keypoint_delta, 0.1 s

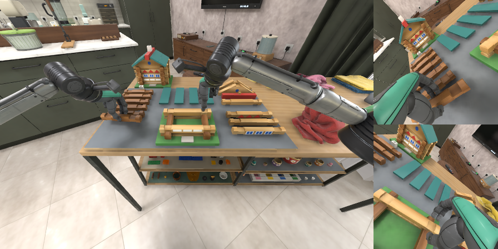R 64 274 412, -2 100 0, 2 0 100, 33, tips 15 23 125, 24 71 125, 6 70 125, -10 42 63, -22 40 56. L -266 318 394, 1 100 -1, -8 -1 -100, 18, tips 15 -29 124, 24 -62 125, 6 -63 125, -10 -40 61, -21 -39 56. Base. Head 0 29. Camera 377, 0 68 73, 100 0 0

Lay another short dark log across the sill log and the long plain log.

R557500487503499505503499496t500500500i500500500m500500500r500499501l500500502 L519483498497499516503499485t502479494i498512496m500511497r500500497l501500499 B500500500 E499500
